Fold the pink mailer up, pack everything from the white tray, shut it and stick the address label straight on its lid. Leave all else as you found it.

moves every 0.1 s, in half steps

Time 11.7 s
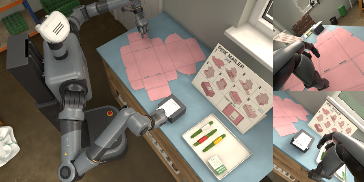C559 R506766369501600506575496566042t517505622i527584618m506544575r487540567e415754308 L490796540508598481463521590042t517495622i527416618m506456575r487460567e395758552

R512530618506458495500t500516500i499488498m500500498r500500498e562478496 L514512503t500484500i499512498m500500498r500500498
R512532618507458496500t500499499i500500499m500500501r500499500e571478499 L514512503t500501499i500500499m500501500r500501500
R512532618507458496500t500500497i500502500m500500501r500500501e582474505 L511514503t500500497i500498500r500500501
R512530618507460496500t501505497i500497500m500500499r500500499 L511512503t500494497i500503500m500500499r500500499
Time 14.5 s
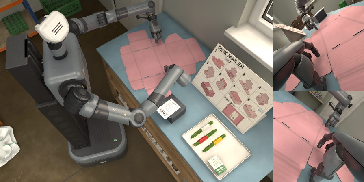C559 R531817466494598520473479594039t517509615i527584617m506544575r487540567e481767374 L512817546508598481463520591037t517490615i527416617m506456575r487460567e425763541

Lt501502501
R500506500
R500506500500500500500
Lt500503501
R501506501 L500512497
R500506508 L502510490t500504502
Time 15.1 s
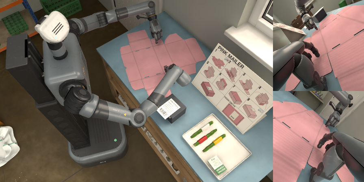C559 R532817466495598520473479594039t517509615i527584617m506544575r487540567e481767374 L513818546508598482463520591038t517491615i527416617m506456575r487460567e425763541

R497506517 L503508483
R494506522 L505508479
R494506520 L505510476
R497506514 L505512482t501499501
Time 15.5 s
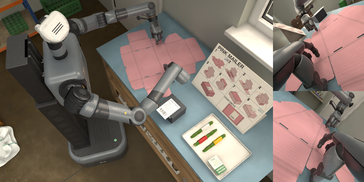C559 R531817469495598519473480594041t517507616i527584617m506544575r487540567e482767376 L513817543508598483463519591043t516496617i527416617m506456575r487460567e424764542

R495506513 Lt501497500
R491506514 L497512494
R485506519t500503499 L490512501t502495499
R480506522t500505499 L486510508494498500500t502494499
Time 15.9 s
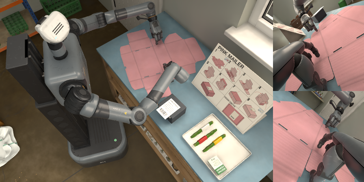C559 R530817470495598519473481594044t516504616i527584617m506544575r487540567e481767376 L513817543508598483463519591042t515494616i527416617m506456575r487460567e423764542

R475504526 L483508511494496500500t503495499
R482500522t501507499 L489504505t503495499
R490494515t501508498 L496498498t503495499
R494490511t501509498 L500492492t503494499
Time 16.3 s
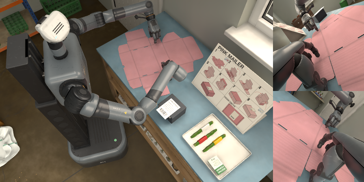C559 R527817473495598519473481594043t517505616i527584617m506544575r487540567e481768376 L510817546508598482461519590042t517494617i527416617m506456575r487460567e420764543

R494484508t501509498 L503486489t502493498
R493478510 L503480486
R493474513t500509497 L503476483t501492497
R492470518 L508474479t501491497
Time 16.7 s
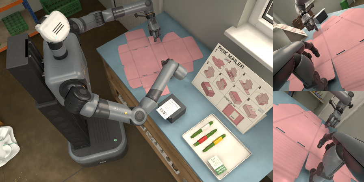C559 R527812473495598519473481594041t517507616i527584617m506544575r487540567e482767376 L510812546508598482461519590042t517494617i527416617m506456575r487460567e419763544

R489468524 L508470473
R488466531t500509497 L511470465t501491497
R486470538t500509497 L512474458t501490496e496498504
R483480546508498503500 L514482451489502497500
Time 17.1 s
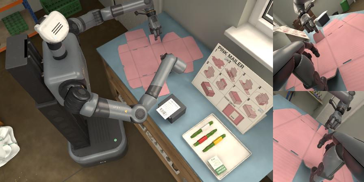C559 R526804478496598519473480594036t516512614i527584617m506544575r487540567e483765377 L511803540509598483461519590037t518490614i527416617m506456575r487460567e418761546

R484490551514498506500e498504521 L516494447485502495500
R487502548515500507500t501502500e497508520 L516506449482500495500
R489506541514500506500t502499502 L514512457482500495500t500501502
R495498524511500503500t501498502 L510512461483500494500t499506504
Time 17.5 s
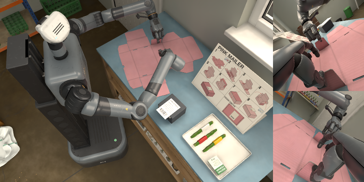C559 R523803487492596528474471592033t517514613i527584617m506544575r487540567e483765382 L515802531511596474462529588027t520479610i527416617m506456575r487460567e418764544

Rt501497502 L508514462482498492500t498510505
R500500503t500497501 L508520465482498492500t497512504
Rt500497501 L508526465483500494500t497510503
Rt500497501 L508530468490500495500t498507501
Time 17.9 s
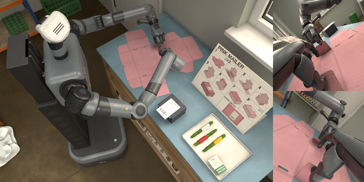C559 R523802488491595530474469591038t518510615i527584617m506544575r487540567e483766382 L517806522516591462464542583039t517492616i527416617m506456575r487460567e418769541

Rt500498501 L506536472
R499500501 L505536479
Rt500499500 L505534487
R498502504501500501500 L502522493
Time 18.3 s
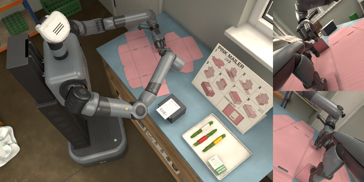C559 R523802488491595530474469591040t517508616i527584617m506544575r487540567e483766383 L518813518517591461464542583042t516494615i527416617m506456575r487460567e419772538

R497502506t499500500 L499510499t500499501
R497502508504500502500 L499494501
R498502513507500502500 L498476507t501499501
R495506524510500502500 L495460521500500500500
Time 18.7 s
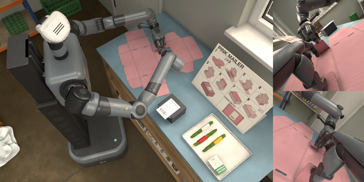C559 R522803490490594533474466590040t517508616i527584617m506544575r487540567e482767384 L518811519517591462464542583041t516493616i527416617m506456575r487460567e419772539

R491512534513500502500t500501500 L492454532504500502500t501498500e495474521
R489526535511500503500 L489464544510500505500e497470523
R489538535508500503500 L483478546514500506500e494472522
R492542529 L469486535510500505500
